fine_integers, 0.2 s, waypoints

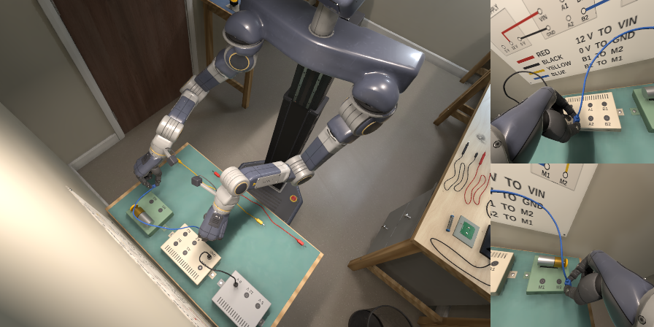R 526 -270 944, 14 20 -97, 86 -51 2, 1, tips 15 34 124, 16 56 126, 7 44 65, -10 42 58, -22 41 53. L 555 -18 946, 10 -22 -97, -95 -30 -3, 2, tips 15 -33 124, 16 -55 126, 6 -44 67, -10 -42 59, -22 -41 54. Base. Camera 704 167 1819, -45 -22 -87, -56 82 8
52625,-27017,94429,-26234,-14979,-3305,139,1519,3377,12438,1590,5590,12641,660,4441,6548,-990,4219,5808,-2171,4109,5290,55460,-1789,94597,24238,-17746,3157,192,1479,-3293,12401,1604,-5537,12588,640,-4432,6701,-963,-4158,5929,-2182,-4070,5379,0,0,0

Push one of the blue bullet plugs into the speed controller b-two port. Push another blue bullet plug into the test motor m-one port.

54424,-26050,94303,-24704,-15550,-4817,0,1711,4420,12115,1797,4463,12215,660,4541,6348,-990,4319,5608,-2185,4188,5136,56847,-4187,94487,22635,-18126,4562,0,1679,-4393,12101,1804,-4437,12288,638,-4425,6471,-1064,-4261,5783,-2182,-4170,5179,7,-1,0
